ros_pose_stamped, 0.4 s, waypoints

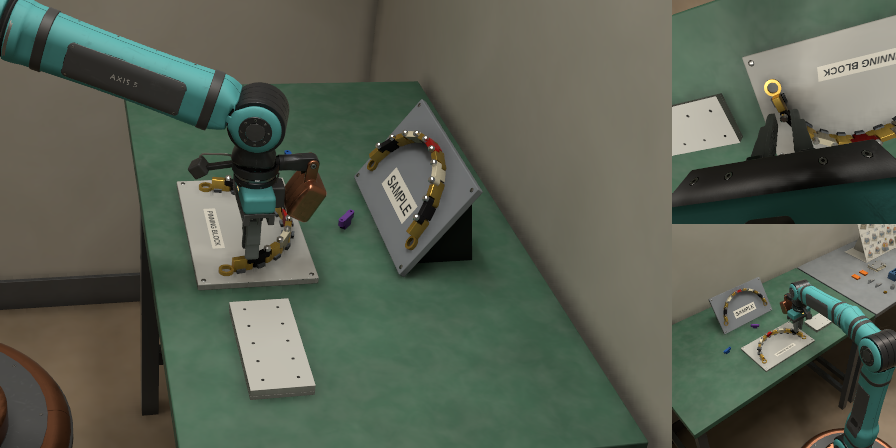R 604 6 53, 0 0 -100, -28 96 0, 20. Camera 738 -1436 1027, 0 84 -54, 99 6 9
pose: {position: {x: 0.6043, y: 0.0061, z: 0.0532}, orientation: {x: 0.140, y: -0.990, z: 0.000, w: 0.002}}
gripper: {position: 0.0195}

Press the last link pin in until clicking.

pose: {position: {x: 0.6039, y: 0.0068, z: 0.0608}, orientation: {x: 0.143, y: -0.990, z: -0.001, w: 0.000}}
gripper: {position: 0.0175}
